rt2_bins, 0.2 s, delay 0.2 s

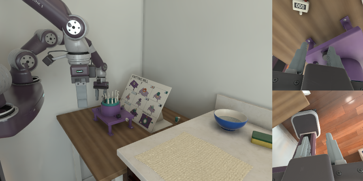R 329 -233 377, 0 0 -100, 1 -100 0, 36. L 436 419 128, -8 -16 -98, 90 -43 0, 44. Base. Camera 345 -807 599, 26 91 -32, 96 -27 1

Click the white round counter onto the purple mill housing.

0 128 128 128 128 128 128 156 121 150 106 129 127 127 135 128 128 128
